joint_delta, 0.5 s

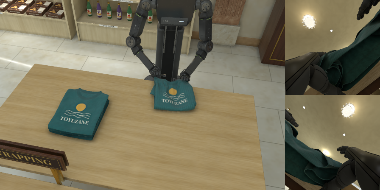R joints 8 22 -55 77 -116 -67 137, 499 -107 794, 98 4 -18, 18 1 98, 81, tips 12 -3 104, 21 113 89, 3 120 94, -13 114 89, -30 101 75. L joints 12 13 -52 63 -128 -64 148, 527 65 777, 97 -15 -18, -17 2 -98, 81, tips 12 2 105, 21 -113 90, 3 -120 94, -13 -115 89, -30 -100 76. Torso joints 710. Base. Camera 1880 -177 2055, -70 -2 -71, -4 100 1

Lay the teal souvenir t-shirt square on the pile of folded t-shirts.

R477519511568526532455500t500499500i501500500m500500500r500500501l500500500 L463533512594520537456500t500500500m500501500r500500500l500499499 B500500500
